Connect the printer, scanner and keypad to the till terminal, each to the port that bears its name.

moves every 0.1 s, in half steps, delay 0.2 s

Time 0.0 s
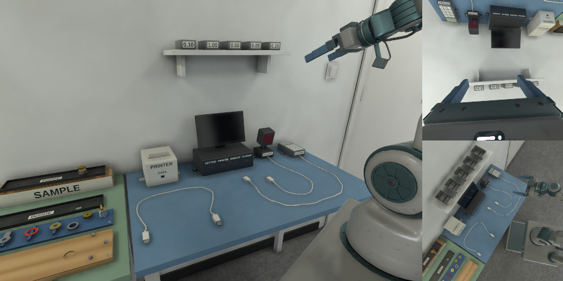C521 R584505437452545576416502446110e600457308

hold
R500502500500500497500
R501512504500500490500
R503530510500498480500
R507552517500494466500
R514572522498490450500e473488544
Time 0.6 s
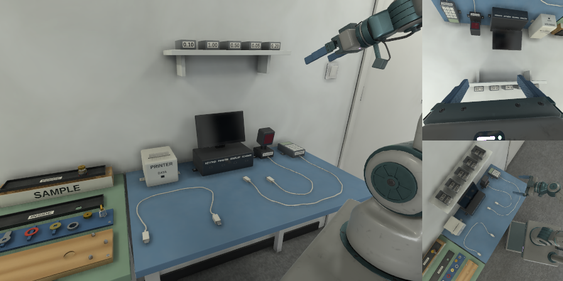C521 R584507438455548575417508445110e599456309

R519588526499486437500e465486555
R523600528499480427500e464486566
R530610528498472418500e466488576
R534616527495464410500e467492588
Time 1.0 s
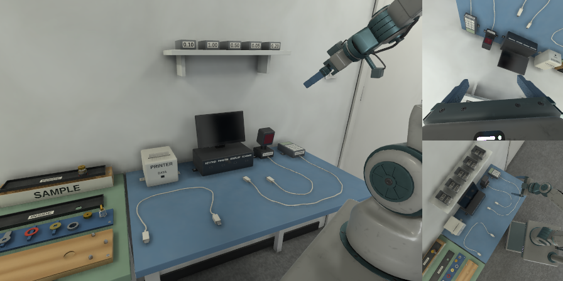C521 R587525443472565571434541437110e593454321

R534618527494454406500e469498597
R530620528494442406500
R523622525491432408500
R512620523491424413500
